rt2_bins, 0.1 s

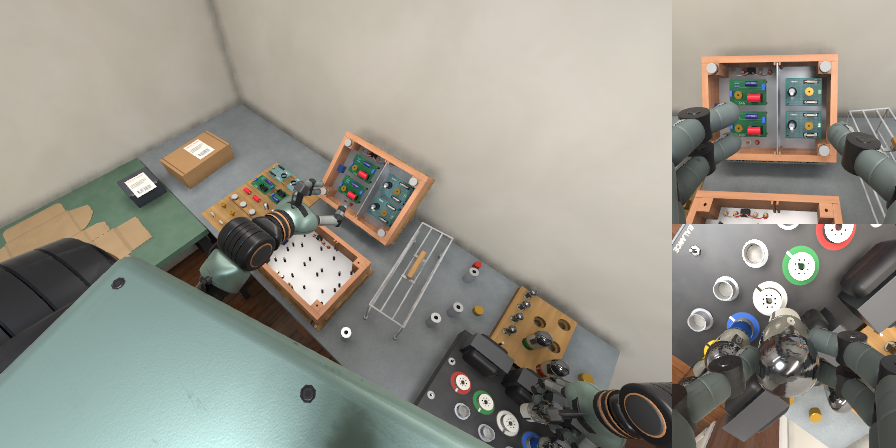R 295 -348 1026, 0 0 -100, 87 50 0, 30, tips 0 -24 144, 12 23 146, -12 24 146. L 471 218 1193, 91 -20 -38, -25 -96 -10, 59, tips 0 39 146, 12 -37 147, -12 -37 147. Base. Camera 114 29 1681, 51 25 -83, 43 -90 0

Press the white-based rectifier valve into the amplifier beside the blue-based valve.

0 124 127 119 128 127 133 224 128 128 128 128 128 128 128 128 128 128 128 128 128 128 128 135 128 128 128 128 128 128 128 128 128 128 128 128
